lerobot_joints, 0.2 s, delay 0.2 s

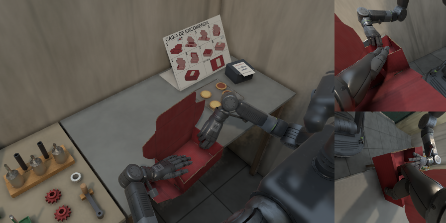R joints 31 24 -28 97 66 -89 -96, 449 -109 877, 43 12 -90, -53 84 -14, 20, tips 16 31 124, 23 70 125, 6 62 123, -10 41 62, -21 40 56. L joints 23 25 -22 85 88 -87 -65, 390 109 848, -19 -35 -92, -5 94 -35, 29, tips 52 -105 74, 27 -143 96, 4 -153 102, -17 -145 97, -40 -123 85. Torso joints 351. Base. Camera -52 498 1838, 55 -44 -71, -62 -78 0
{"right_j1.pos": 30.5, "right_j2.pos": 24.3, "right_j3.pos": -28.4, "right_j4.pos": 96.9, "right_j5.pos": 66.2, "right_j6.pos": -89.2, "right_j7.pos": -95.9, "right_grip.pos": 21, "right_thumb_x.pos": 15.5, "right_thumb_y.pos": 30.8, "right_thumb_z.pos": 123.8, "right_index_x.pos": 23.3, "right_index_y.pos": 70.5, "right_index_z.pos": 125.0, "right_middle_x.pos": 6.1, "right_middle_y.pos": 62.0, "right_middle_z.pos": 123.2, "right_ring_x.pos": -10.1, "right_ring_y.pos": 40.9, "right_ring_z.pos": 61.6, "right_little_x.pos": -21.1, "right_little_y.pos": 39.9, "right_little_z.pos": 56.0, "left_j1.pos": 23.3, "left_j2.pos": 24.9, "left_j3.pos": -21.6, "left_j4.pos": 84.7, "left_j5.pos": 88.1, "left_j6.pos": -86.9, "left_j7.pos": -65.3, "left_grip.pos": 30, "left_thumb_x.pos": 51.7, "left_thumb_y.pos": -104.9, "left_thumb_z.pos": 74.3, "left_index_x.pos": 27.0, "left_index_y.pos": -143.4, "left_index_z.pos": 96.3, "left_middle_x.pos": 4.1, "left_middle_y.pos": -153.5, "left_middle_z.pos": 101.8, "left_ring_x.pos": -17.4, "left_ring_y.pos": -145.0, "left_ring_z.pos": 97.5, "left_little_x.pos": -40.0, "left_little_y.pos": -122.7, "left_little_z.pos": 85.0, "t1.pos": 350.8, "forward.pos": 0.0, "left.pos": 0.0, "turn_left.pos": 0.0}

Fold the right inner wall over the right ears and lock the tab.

{"right_j1.pos": 31.2, "right_j2.pos": 24.3, "right_j3.pos": -33.6, "right_j4.pos": 102.4, "right_j5.pos": 54.8, "right_j6.pos": -89.1, "right_j7.pos": -89.2, "right_grip.pos": 0, "right_thumb_x.pos": 17.1, "right_thumb_y.pos": 63.4, "right_thumb_z.pos": 110.0, "right_index_x.pos": 21.8, "right_index_y.pos": 52.4, "right_index_z.pos": 120.9, "right_middle_x.pos": 5.5, "right_middle_y.pos": 48.8, "right_middle_z.pos": 119.0, "right_ring_x.pos": -10.2, "right_ring_y.pos": 42.4, "right_ring_z.pos": 58.0, "right_little_x.pos": -21.5, "right_little_y.pos": 40.8, "right_little_z.pos": 52.5, "left_j1.pos": 23.2, "left_j2.pos": 24.7, "left_j3.pos": -21.9, "left_j4.pos": 83.5, "left_j5.pos": 88.1, "left_j6.pos": -87.1, "left_j7.pos": -65.4, "left_grip.pos": 30, "left_thumb_x.pos": 51.8, "left_thumb_y.pos": -104.4, "left_thumb_z.pos": 75.0, "left_index_x.pos": 27.0, "left_index_y.pos": -143.8, "left_index_z.pos": 95.9, "left_middle_x.pos": 3.9, "left_middle_y.pos": -153.6, "left_middle_z.pos": 101.9, "left_ring_x.pos": -17.5, "left_ring_y.pos": -145.0, "left_ring_z.pos": 97.6, "left_little_x.pos": -40.2, "left_little_y.pos": -122.7, "left_little_z.pos": 85.0, "t1.pos": 350.5, "forward.pos": 0.0, "left.pos": 0.0, "turn_left.pos": 0.0}
